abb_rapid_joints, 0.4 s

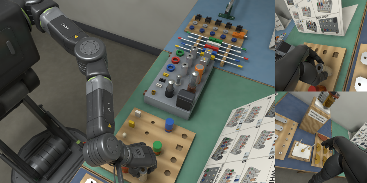R joints 113 75 -89 117 -105 84 -127, 444 -353 247, 0 0 -100, 98 -19 0, 96, tips 15 -12 123, 21 106 124, 4 106 125, -13 107 122, -28 104 102. L joints 87 -9 -95 41 54 -93 105, 621 2 52, 1 0 -100, -60 -80 0, 9, tips 15 -29 124, 17 -64 125, 6 -44 69, -10 -40 61, -21 -39 55. Torso joints 307. Base. Camera 773 -259 807, -35 54 -77, 84 54 -1
T_ROB_R: MoveAbsJ [113.2,74.6,-88.8,116.8,-104.6,84.5,-127.3], vmax, fine, tool0;
T_ROB_R: g_MoveTo 96.0;
T_ROB_R: Set_thumb [15.0,-12.0,123.1];
T_ROB_R: Set_index [21.1,105.6,124.2];
T_ROB_R: Set_middle [3.9,106.2,125.3];
T_ROB_R: Set_ring [-12.6,106.7,121.6];
T_ROB_R: Set_little [-28.2,104.4,102.2];
T_ROB_L: MoveAbsJ [86.5,-9.4,-94.8,41.0,53.5,-92.8,105.3], vmax, fine, tool0;
T_ROB_L: g_MoveTo 9.5;
T_ROB_L: Set_thumb [15.3,-29.2,124.1];
T_ROB_L: Set_index [16.6,-63.6,125.4];
T_ROB_L: Set_middle [6.2,-43.8,69.0];
T_ROB_L: Set_ring [-9.5,-40.4,61.1];
T_ROB_L: Set_little [-20.8,-39.1,55.5];
Set_torso [307.5];
Set_base [0.0,0.0,0.0];

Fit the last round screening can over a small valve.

T_ROB_L: MoveAbsJ [86.8,-9.2,-94.6,41.5,53.6,-93.1,105.3], vmax, fine, tool0;
T_ROB_L: g_MoveTo 0.0;
T_ROB_L: Set_thumb [18.3,-52.2,116.2];
T_ROB_L: Set_index [18.7,-42.0,117.3];
T_ROB_L: Set_middle [6.3,-43.9,64.3];
T_ROB_L: Set_ring [-9.5,-40.9,57.9];
T_ROB_L: Set_little [-20.9,-40.2,52.2];
